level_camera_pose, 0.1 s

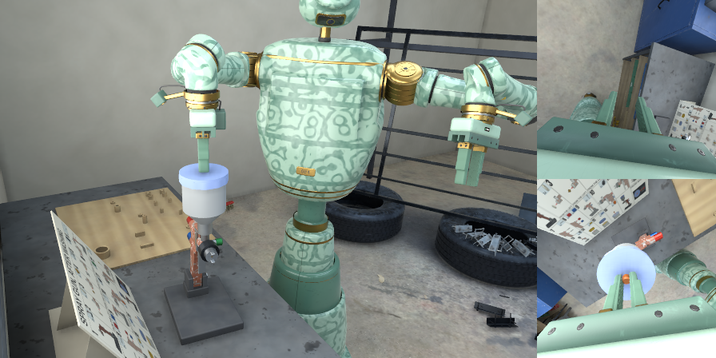R -121 303 816, 1 100 -1, -16 1 99, 13. L 428 315 817, -11 94 -32, -84 -26 -48, 34. Base. Camera 708, 2 37 93, 100 -4 0
R470576454501600499484501599013 L607579454489594468416474452034 B500500500

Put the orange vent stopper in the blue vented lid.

R470578454501600500484500599001
